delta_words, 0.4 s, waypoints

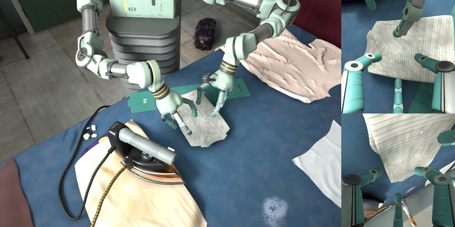R 47 715 492, 52 82 -24, 80 -57 -18, 81, tips 0 -47 146, 42 24 146, -43 25 147. L 145 720 571, -33 86 -40, -86 -9 50, 80, tips 0 49 147, 42 -24 147, -40 -23 146. Base. Camera 780, -1 80 60, 100 1 0

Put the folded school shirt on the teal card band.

R away 25 ccw 7 close 3t500505500i501500500m500500500 L left 4 up 2 away 12 tipaway 0 close 15t500501500i501500500m508506499
